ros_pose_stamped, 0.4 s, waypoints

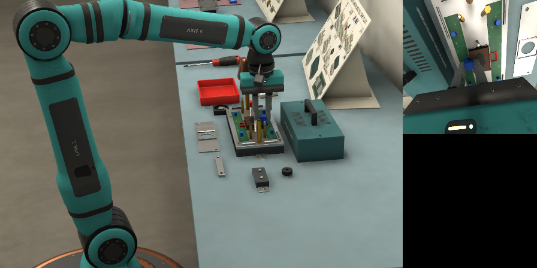R 520 -42 57, 0 0 -100, -94 35 0, 21. Base. Camera -269 -1447 782, 36 83 -43, 91 -42 -5
pose: {position: {x: 0.5196, y: -0.0416, z: 0.0568}, orientation: {x: 0.569, y: -0.822, z: 0.001, w: 0.001}}
gripper: {position: 0.0207}
base: {forward: 0.0000, left: 0.0000, turn_left: 0.000}

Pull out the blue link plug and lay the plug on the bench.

pose: {position: {x: 0.5254, y: -0.0397, z: 0.0819}, orientation: {x: 0.568, y: -0.823, z: 0.001, w: 0.000}}
gripper: {position: 0.0000}
base: {forward: 0.0000, left: 0.0001, turn_left: 0.000}
